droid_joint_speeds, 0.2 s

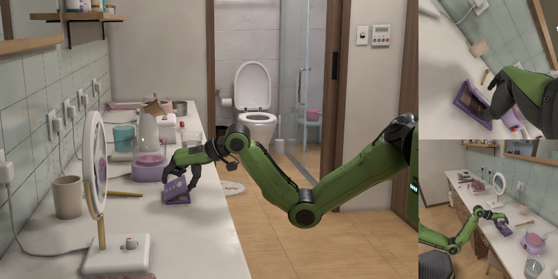R joints 43 17 102 -85 -9, 668 -313 41, 34 -36 -87, 93 1 36, 36, tips 15 11 125, 15 81 125, 6 43 74, -10 40 66. Torso joints 463. Camera 675 952 482, -8 -97 -24, -100 8 -2

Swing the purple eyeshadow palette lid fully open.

[-0.35, 0.11, 0.32, 0.57, 0.32, 0.66, 0.000, 0.012, 0.000, 0.000, -0.010, 0.000, 0.000, 0.006, -0.002, 0.000, 0.000, -0.008, 0.000]
